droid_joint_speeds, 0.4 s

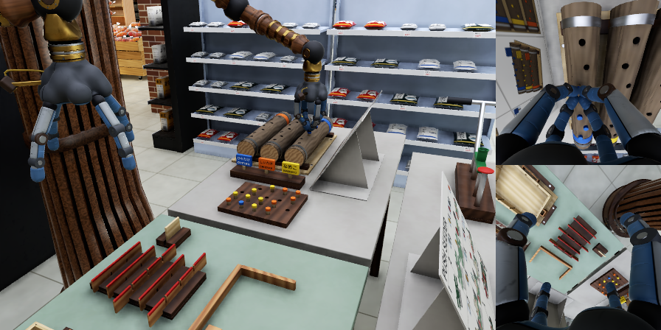R joints 91 60 -102 125 59 -97 -55, 474 -422 339, 0 0 -100, 0 100 0, 195, tips 0 -110 179, 109 0 179, 0 109 179, -109 0 179. L joints 72 58 -106 82 58 -72 66, 609 489 137, 0 0 -100, -68 -73 0, 5, tips 0 13 178, 12 0 178, 0 -12 178, -13 0 178. Torso joints 642. Base. Camera 1101 -882 621, -45 79 -41, 87 48 -2

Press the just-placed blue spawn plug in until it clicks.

[0.00, 0.00, 0.00, 0.00, 0.00, 0.00, 0.00, 0.00, 0.000, 0.000, 0.000, 0.000, 0.000, 0.000, 0.000, 0.000, 0.000, 0.000, 0.000, 0.000, -0.01, -0.01, 0.00, -0.02, -0.01, 0.01, -0.01, 1.00, 0.000, -0.012, 0.000, -0.011, 0.000, 0.000, 0.000, 0.010, -0.001, 0.012, 0.000, -0.001, 0.000, 0.000, 0.000, 0.000]
